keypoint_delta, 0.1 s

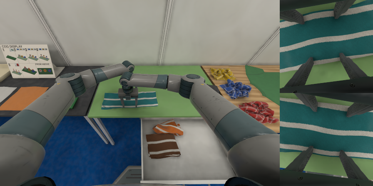R -76 653 456, 0 100 0, 100 0 1, 85. L -79 653 581, 0 100 1, -100 0 0, 84. Base. Head 0 48. Camera 1467, 0 75 67, 100 0 0

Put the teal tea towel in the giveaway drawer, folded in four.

R501506500 L500506500500500500500500500 B500500500
